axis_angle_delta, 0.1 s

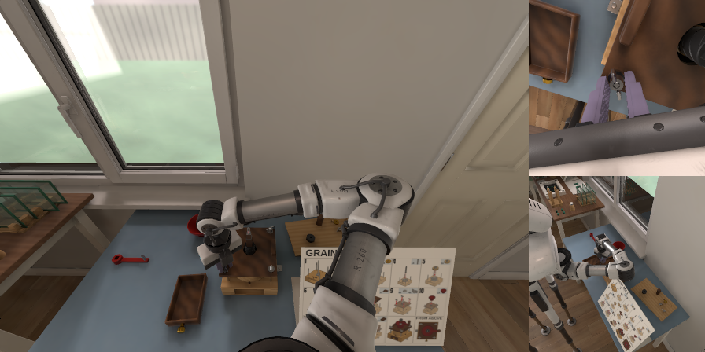R 518 189 159, 0 0 -100, 71 -70 0, 20. Base. Camera 255 16 721, 79 15 -60, 18 -98 0

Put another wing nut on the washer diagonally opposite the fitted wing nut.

position: 0.1 0.0 -0.1; rotation: 0.01 0.03 -1.00 0.7; gripper: 3.9
base: 0.0 0.0 0.0
